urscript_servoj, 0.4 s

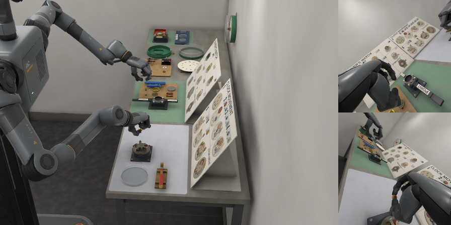R joints 27 32 -61 109 12 -43 30, 512 68 78, 23 18 -96, 62 73 28, 1, tips 17 32 107, 25 56 109, 6 44 66, -13 41 58. L joints -31 90 -11 108 36 10 38, 489 450 115, 35 -13 -93, -87 31 -37, 9, tips 17 -28 107, 26 -64 109, 6 -43 74, -13 -40 66. Torso joints 762. Base. Camera 685 -1330 1092, -3 84 -55, 100 5 1
servoj([0.4746, 0.5602, -1.0640, 1.8944, 0.2172, -0.7517, 0.5175]) # right
rq_move(252) # right
set_thumb([0.017, 0.032, 0.107]) # right
set_index([0.025, 0.056, 0.109]) # right
set_middle([0.006, 0.044, 0.066]) # right
set_ring([-0.013, 0.041, 0.058]) # right
servoj([-0.5347, 1.5706, -0.1879, 1.8780, 0.6250, 0.1721, 0.6689]) # left
rq_move(230) # left
set_thumb([0.017, -0.028, 0.107]) # left
set_index([0.026, -0.064, 0.109]) # left
set_middle([0.006, -0.043, 0.074]) # left
set_ring([-0.013, -0.040, 0.066]) # left
set_torso([0.762])
set_base([0.000, 0.000, 0.0000])

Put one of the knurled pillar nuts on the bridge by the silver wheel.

servoj([0.5953, 0.6627, -1.0185, 1.8967, 0.5207, -0.9751, 0.5186]) # right
rq_move(255) # right
set_thumb([0.018, 0.036, 0.106]) # right
set_index([0.025, 0.052, 0.107]) # right
set_middle([0.006, 0.044, 0.067]) # right
servoj([-0.5414, 1.5708, -0.1801, 1.8812, 0.6247, 0.1697, 0.6691]) # left
set_index([0.025, -0.064, 0.109]) # left
set_middle([0.006, -0.044, 0.074]) # left
set_base([0.000, 0.000, 0.0004])
